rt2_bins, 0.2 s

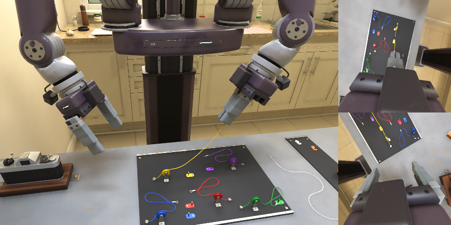R 392 -233 142, 17 44 -88, 94 -34 1, 94. L 414 51 177, 2 -49 -87, -100 -4 0, 2. Base. Camera 825 -155 454, -85 14 -52, 16 99 1

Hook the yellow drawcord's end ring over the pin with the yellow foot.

0 128 128 128 128 128 128 0 118 120 99 129 128 128 255 128 128 128
